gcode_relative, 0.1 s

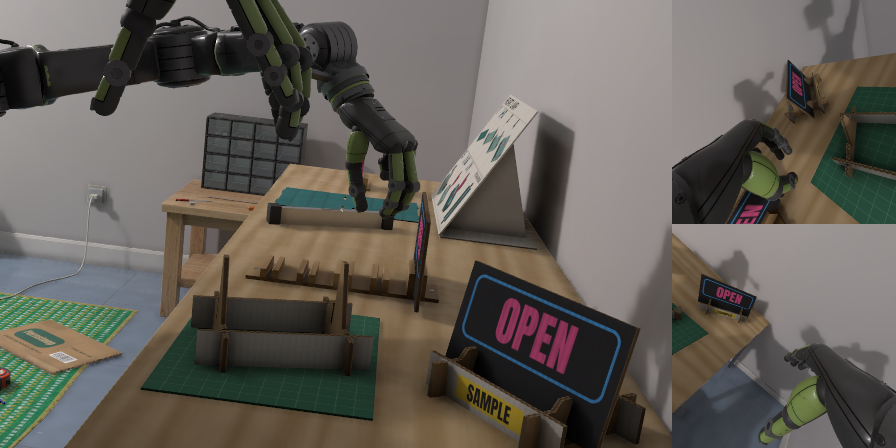R 404 -431 325, 0 0 -100, 100 0 0, 96, tips 15 -12 123, 21 106 124, 4 106 125, -13 107 122, -28 104 102. L 597 109 163, 4 -2 -100, -78 62 -5, 25, tips 15 -27 124, 24 -67 125, 7 -67 125, -10 -40 66, -21 -39 59. Base. Camera 454 -1019 392, 8 97 -22, 99 -6 11

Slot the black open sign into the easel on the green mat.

T2 G91 G1 X11.6 Y19.3 Z2.4 A-0.1 B-0.2 C3.7 S25.1
